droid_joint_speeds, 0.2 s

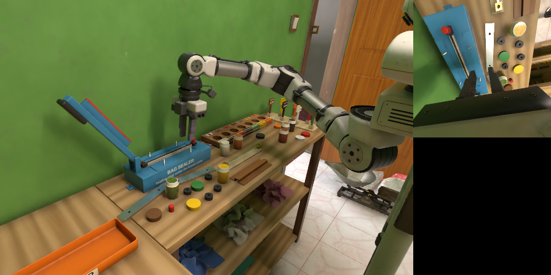R joints 26 107 -79 95 109 -95 -18, 703 227 151, 1 7 -100, -100 -1 -1, 28. Torso joints 511. Base. Camera 149 743 495, 61 -67 -42, -73 -68 4

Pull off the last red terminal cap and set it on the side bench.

[0.25, -0.01, -0.06, -0.25, -0.06, -0.16, -0.52, 0.75, 0.002, 0.000, 0.000, 0.00]
